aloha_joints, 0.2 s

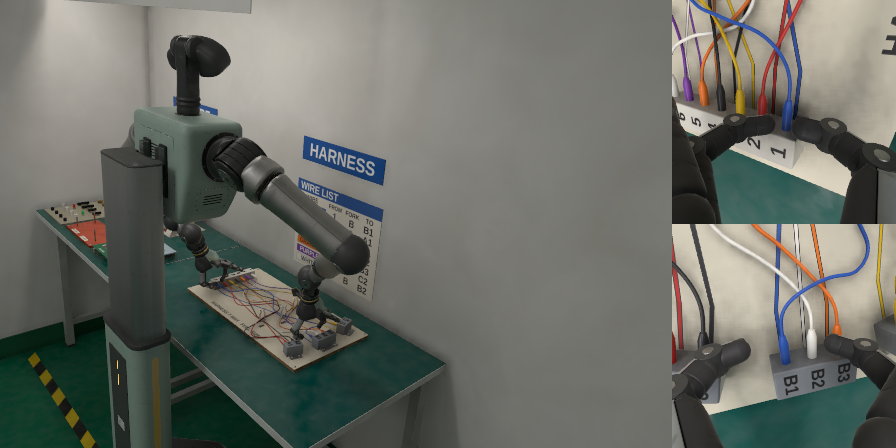R joints 36 58 -86 112 -37 -40 119, 363 -221 46, 21 13 -97, 98 -4 20, 58, tips 0 -36 134, 23 103 129, 0 40 136, -23 102 130. L joints 6 65 -77 119 10 -44 77, 308 239 46, 43 -14 -89, -90 0 -43, 12, tips 0 15 130, 23 -92 138, 0 -15 132, -23 -92 137. Torso joints 927. Base. Camera -666 -1315 977, 67 66 -34, 72 -68 9
[0.108, 1.135, -1.344, 2.077, 0.167, -0.772, 1.345, 0.10, 0.000, 0.015, 0.130, 0.023, -0.092, 0.138, 0.000, -0.015, 0.132, -0.023, -0.092, 0.137, 0.631, 1.008, -1.502, 1.947, -0.641, -0.695, 2.084, 0.46, 0.000, -0.036, 0.134, 0.023, 0.103, 0.129, 0.000, 0.040, 0.136, -0.023, 0.102, 0.130, 0.927, 0.000, 0.000, 0.000]

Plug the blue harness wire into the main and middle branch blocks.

[0.134, 1.208, -1.317, 2.180, 0.047, -0.790, 1.390, 0.23, 0.000, 0.026, 0.130, 0.023, -0.099, 0.133, 0.000, -0.024, 0.131, -0.023, -0.101, 0.131, 0.668, 1.051, -1.473, 2.036, -0.746, -0.673, 2.114, 0.50, 0.000, -0.038, 0.133, 0.023, 0.103, 0.129, 0.000, 0.040, 0.136, -0.023, 0.102, 0.129, 0.927, 0.000, 0.000, 0.000]
